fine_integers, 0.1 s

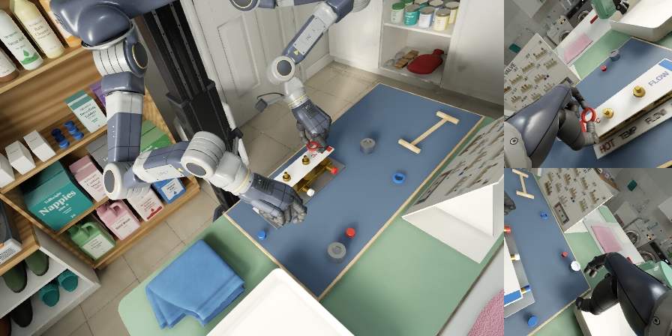R 542 -170 188, 0 0 -100, 82 57 0, 52, tips 15 13 124, 24 80 125, 6 80 126, -10 40 66, -21 39 60. L 418 73 130, 0 0 -100, -100 6 0, 15, tips 17 -25 107, 18 -67 108, 6 -44 65, -10 -42 58, -22 -41 53. Base. Camera 894 -388 780, -62 33 -71, 64 74 -22
54222,-17010,18787,-14518,-27817,5,5187,1535,1342,12421,2370,8021,12542,637,8036,12567,-968,4043,6626,-2143,3874,5962,41844,7285,13018,-21560,22843,28,1530,1731,-2522,10661,1764,-6708,10800,622,-4396,6467,-1037,-4164,5764,-2168,-4092,5258,0,0,0

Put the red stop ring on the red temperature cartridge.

54224,-17062,18824,-14517,-27821,3,5206,1553,1290,12459,2366,8003,12541,635,8017,12563,-971,4052,6593,-2124,3866,5960,41703,4594,12812,-21562,22845,14,35,1757,-2684,10611,1776,-6361,10630,620,-4397,6457,-1056,-4187,5738,-2131,-4088,5252,3,0,-1
